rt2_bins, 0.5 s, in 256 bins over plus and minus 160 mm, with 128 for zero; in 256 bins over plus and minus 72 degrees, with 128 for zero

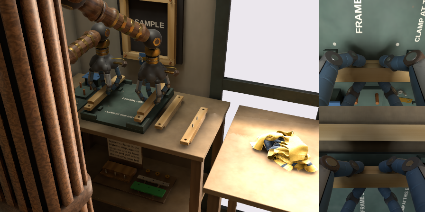R 609 -13 67, 0 0 -100, -78 63 0, 47, tips 0 -34 177, 33 -1 178, -1 33 177, -33 0 177. L 585 232 67, 0 0 -100, -63 -78 0, 46, tips 0 33 178, 32 2 177, -1 -33 177, -33 -1 177. Base. Camera -626 -723 895, 75 41 -52, 48 -88 -1

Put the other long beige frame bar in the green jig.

0 128 128 120 128 128 127 213 128 128 128 128 129 128 128 128 128 128 128 128 128 127 120 128 128 128 214 128 128 128 128 127 128 128 128 128 128 128 128 128 128 128
